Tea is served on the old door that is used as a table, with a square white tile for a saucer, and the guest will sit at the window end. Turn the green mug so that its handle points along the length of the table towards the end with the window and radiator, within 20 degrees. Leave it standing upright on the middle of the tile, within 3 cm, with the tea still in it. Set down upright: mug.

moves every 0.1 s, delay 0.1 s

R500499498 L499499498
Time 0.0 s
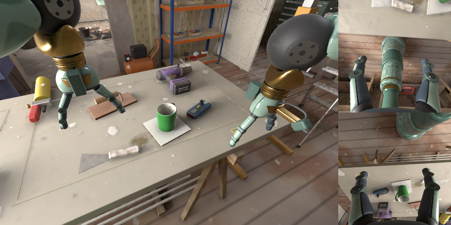C541 R542560304500600500409500459083t500451596i500549597e593495276 L467549306500600500591500541083t500550596i500451597e432513253 E475541

E509495
R499499499 E533483
E565465
E598448
E621435
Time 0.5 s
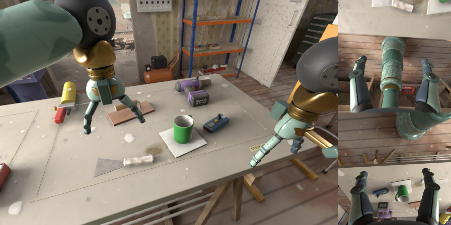C534 R557563292500600500402500481083t500451596i500549597e601497252 L484551311500600500598500519083t500550596i500451597e439516267 E488534

E633429
E629431
E611441
E580458
hold
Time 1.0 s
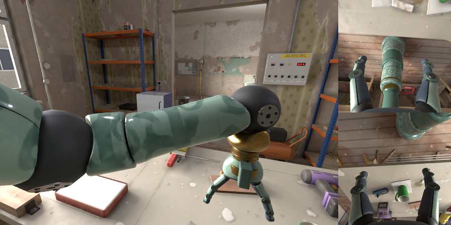C514 R583570244500600500410500544083t500451596i500549597e594504186 L536559302500600500590500456083t500550596i500451597e473523294 E525514

hold
hold
hold
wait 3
E495501
E475509
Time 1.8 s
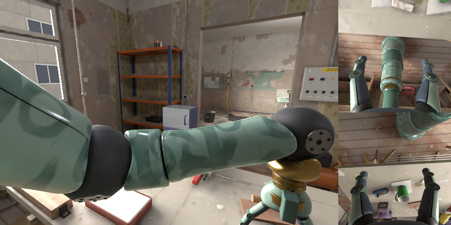C512 R584571238500600500413500550083t500451596i500549597e591505180 L541559300500600500587500450083t500550596i500451597e478524296 E529512

E444521
E410534
E385544
E375548
E381546
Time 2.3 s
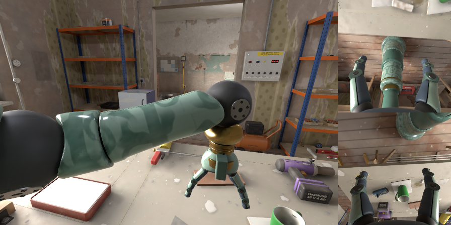C521 R573567270500600500401500512083t500451596i500549597e603502219 L510556310500600500599500488083t500550596i500451597e454520283 E506521

E403537
E438524
hold
hold
hold
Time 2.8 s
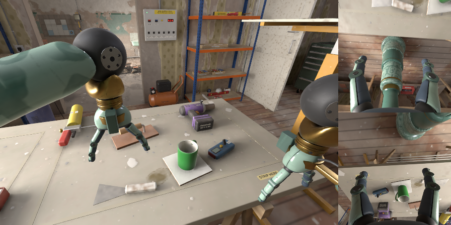C530 R551564297500600500404500471083t500451596i500549597e598499262 L476553308500600500596500529083t500550596i500451597e436517260 E482530

hold
hold
hold
R495491505503505499500 L500498499
R489482512505511498500 L500497499
R482474520506515498500 L499495499
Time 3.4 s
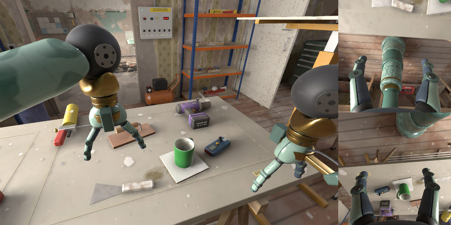C530 R548560300502600503402502478083t500450596i500549597e597500264 L476552308500600500596500529083t500550596i500451597e436517260 E482530

R477469526507516498500 L499493498
R476467529507517497500 L499492498
R476467529507517497500 L499492499
R476469529507517498500 L499492499
R476471529507517498500e467507530 L500492498
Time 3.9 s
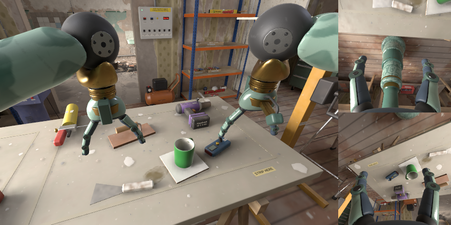C530 R536544317509599514401507511083t500450596i500549597e584510275 L476549308500600500596500529083t500550596i500451597e435516261 E482530

R475472529507517497500e469495535 L500491498
R475474529507517497500e471486536 L500491498
R476476529507516497500e472481534 L499492498
R476477529507516498500e471478531 L499492498
R476478529507517498500e469476528 L499492498
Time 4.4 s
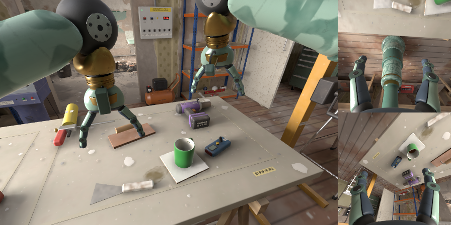C530 R523530334520595522410509543083t500450596i500549597e568502293 L476544308500600500596500529083t500550596i500451597e435515261 E482530

R476480529507517497500e467474525 L500492498
R476482529508517497500e465474522 L500492498
R476485529508517498500e463476518 L499491499
R476487529507516498500e457481514 L499491499
R476489528507516498500 L500492498
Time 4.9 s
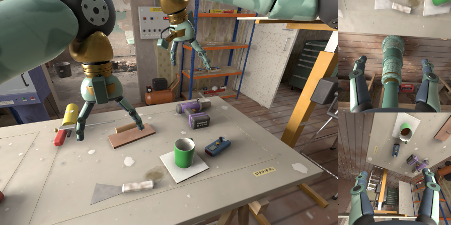C530 R511521351533591526429506570083t500450596i500549597e549489304 L476540308500600500596500529083t500550596i500451597e435513263 E482530

R479492524507516498500 L500494498
R483494520506515497500 L500495498
R489497513505511498500 L500496498
R494499507504507499500 L500497499
hold
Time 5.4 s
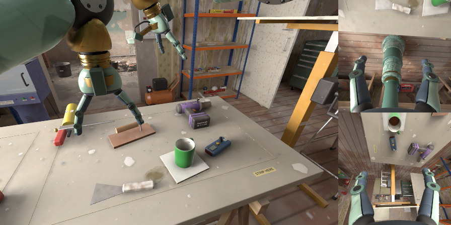C530 R503519362543587526448500585083t500450596i500549597e530484305 L476538308500600500596500529083t500550596i500451597e436513263 E482530

R501499499500501500500
hold
L500499498
L500499498
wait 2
R501499496
R501499495 L501499497
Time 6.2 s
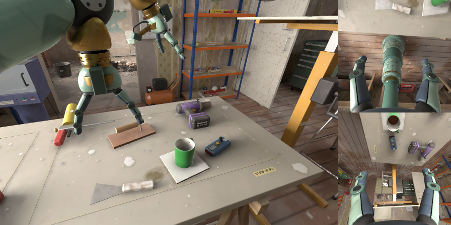C530 R503519362543587526449500586083t500450596i500549597e529484305 L476538308500600500596500529083t500550596i500451597e435513263 E482530

hold
L500499498
hold
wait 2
R501501498 L500502499
R501505498e496508499 L500506499e504509500
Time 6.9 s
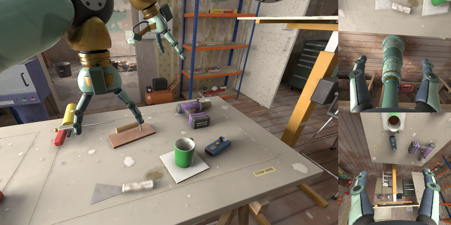C530 R503519361543587526448500586083t500450596i500549597e530484305 L476538307500600500596500529083t500550596i500451597e435513263 E482530

R501510497e496515499 L500510498e505517499
R500513498e496518499 L500513498e505520500
R501516498e496520499 L500516499e505522500
R501520498e496523499 L500520499e505524499
R500524498e496524499 L500524498e504525498
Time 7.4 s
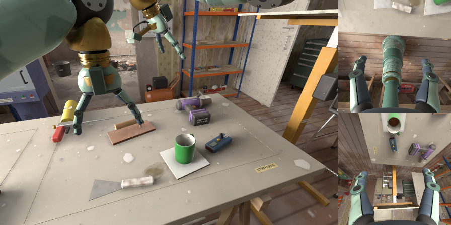C530 R503519361543587526449500586083t500450596i500549597e529488305 L476538307500600500596500529083t500550596i500451597e438517262 E482530

R500525498e496525499 L500525499e503524499
R500523498e496524499 L500523499e502522500
R500520498e497522500 L500520499e500520501
R501519497e497522500 L500519498e499520502
R501519498e497522500 L500520498e499520502
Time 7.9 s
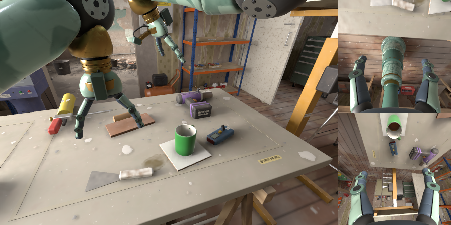C530 R503521361543587526448500586083t500450596i500549597e529490305 L476539307500600500596500529083t500550596i500451597e438518261 E482530

R501520498e497522500 L500520499e500520502
R500519498e497521500 L500519499e500519502
R500519498e497521500 L500520499e499519502
R500519498e497521501 L500519498e499519502
R501520498e498522501 L500520498e500520502
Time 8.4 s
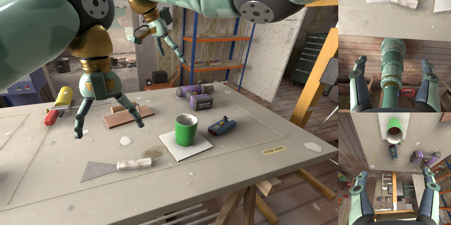C530 R503521361543587526448500586083t500450596i500549597e529491305 L476540307500600500596500529083t500550596i500451597e438518262 E482530

R501519498e498521501 L500520499e500520502
R501519498e497521501 L501519499e500519502
R500518498e497520501 L501518499e499518502
R500518498e497520501 L500518499e499518502
R501519498e497521501 L500519499e499519502
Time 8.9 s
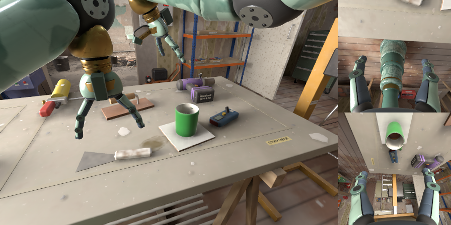C530 R503521361543587526448500586083t500450596i500549597e529492305 L476539307500600500596500529083t500550596i500451597e438518262 E482530

R501519498e498521501 L500519498e499519502
R500518498e498520501 L500518498e499519502
R500519498e497521501 L500519499e499519502
R500518499e497521501 L500519499e499519503
R500519499e497522501 L500520499e498520502
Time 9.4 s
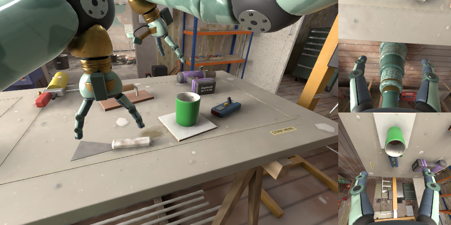C530 R503521361543587526449500586083t500450596i500549597e530494306 L476540307500600500596500529083t500550596i500451597e437518262 E482530

R501520498e498522501 L500520499e498520502
R501519498e499521501 L500519499e499519502
R501517498e498520501 L500517499e499518503
R500517498e498520501 L500517499e498518503
R500519498e497521501 L500519499e498519503
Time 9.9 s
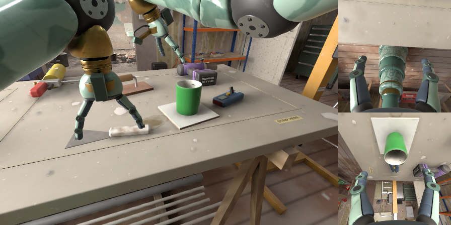C530 R503520361543587526448500586083t500450596i500549597e530495306 L476539307500600500596500529083t500550596i500451597e436518263 E482530

R500518499e498522501 L500519499e498519503
R500518498e498522502 L500518498e498520503
R500517498e498522502 L500517498e498520503
R501514499e498521502 L500514499e499518505
R501510499e498515502 L500510499e499513504
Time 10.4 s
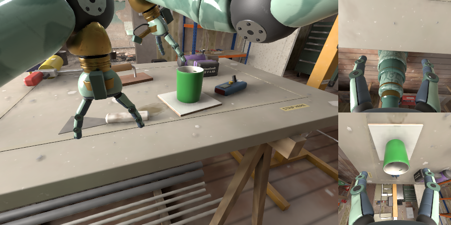C530 R503519360543587526449500586083t500450596i500549597e530497307 L476538306500600500596500529083t500550596i500451597e435518264 E482530

R500505498e499507502 L500506499e500507502
hold
hold
hold
hold
R504504502502500497500
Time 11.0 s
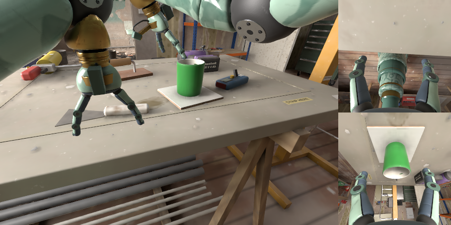C530 R503518360543587526448500586083t500450596i500549597e530495307 L476537306500600500596500529083t500550596i500451597e435516265 E482530

R509508505505500493500
R514513508506500490500
R517516510507500489500
R518517511507500489500
R517515510507500490500
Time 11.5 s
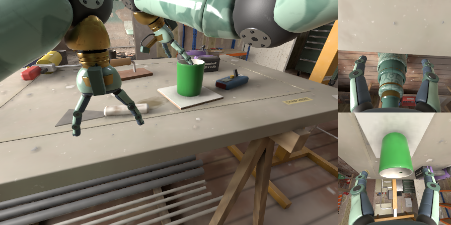C530 R510524365556576533449500586083t500450596i500549597e532498306 L476537306500600500596500529083t500550596i500451597e435516264 E482530

R514512507506500491500
R511510505505500493500t500504500i500495500
R507507503503500495500t500505500
R505504501
R502501500501500499500t500504500i500496500
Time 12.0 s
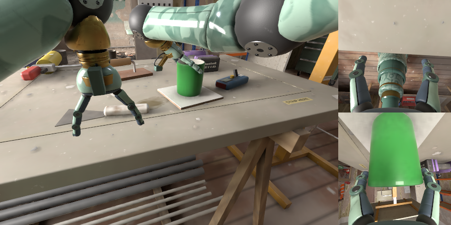C530 R516530369565565539449500586079t500455597i500544597e532499305 L476537306500600500596500529083t500550596i500451597e435516264 E482530

Rt500504500i500496500
Ri500496500
Rt500504501i500492501
Rt500518502i500472500
R500498498t500532499i500454492
